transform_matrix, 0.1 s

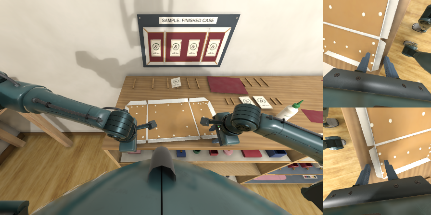R 364 -222 25, 27 3 -96, 96 7 27, 40. L 340 114 25, 27 2 -96, -96 -7 -27, 40. Base. Head 0 48. Camera 108 0 487, 67 0 -74, 0 -100 0
right matrix: -0.071 0.961 0.269 0.364 0.997 0.066 0.028 -0.222 0.009 0.270 -0.963 0.025; gripper: 0.040
left matrix: 0.070 -0.960 0.271 0.340 -0.998 -0.067 0.019 0.114 0.000 -0.272 -0.962 0.025; gripper: 0.040
base: 0.000 0.000 0.000
head: 0.001 0.837

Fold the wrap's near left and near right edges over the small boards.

right matrix: -0.071 0.960 0.270 0.371 0.997 0.066 0.029 -0.222 0.010 0.271 -0.963 0.019
left matrix: 0.070 -0.960 0.271 0.346 -0.998 -0.068 0.019 0.115 0.000 -0.271 -0.962 0.019
head: -0.001 0.837
